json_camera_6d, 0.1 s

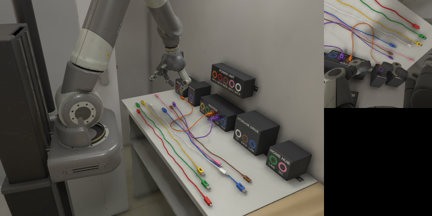R 62 -100 1198, 11 78 61, -73 -35 58, 26, tips 0 -30 157, 30 125 157, 0 19 160, -30 125 157. Camera 648, 0 -88 -47
{"arm": {"position": [0.062, -0.100, 1.198], "rotation": [-0.671, 0.513, -0.535, -0.733, -0.354, 0.580], "gripper": 0.026, "thumb": [0.000, -0.030, 0.157], "index": [0.030, 0.125, 0.157], "middle": [0.000, 0.019, 0.160], "ring": [-0.030, 0.125, 0.157]}}

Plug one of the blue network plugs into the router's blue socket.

{"arm": {"position": [0.062, -0.100, 1.198], "rotation": [-0.672, 0.513, -0.535, -0.733, -0.355, 0.580], "gripper": 0.019, "thumb": [0.000, -0.023, 0.158], "index": [0.030, 0.125, 0.156], "middle": [0.000, 0.019, 0.160], "ring": [-0.030, 0.125, 0.156]}}
